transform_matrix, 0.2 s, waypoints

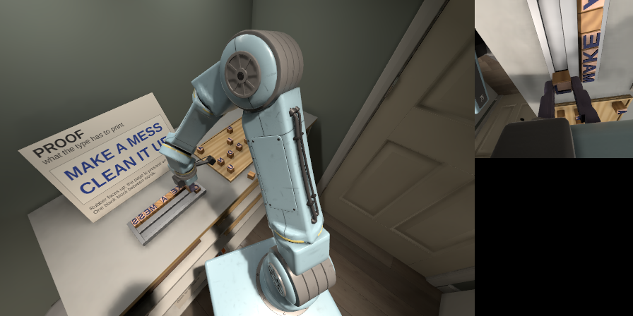R 404 202 81, -1 0 -100, 86 50 0, 25. Head -18 49. Camera 14 160 645, 63 -21 -75, -31 -95 0
matrix: -0.502 0.865 -0.007 0.404 0.865 0.502 0.003 0.202 0.006 -0.004 -1.000 0.081; gripper: 0.025
head: -0.320 0.851

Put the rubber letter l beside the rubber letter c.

matrix: -0.500 0.866 -0.010 0.405 0.866 0.500 -0.003 0.204 0.003 -0.010 -1.000 0.062; gripper: 0.000
head: -0.316 0.851
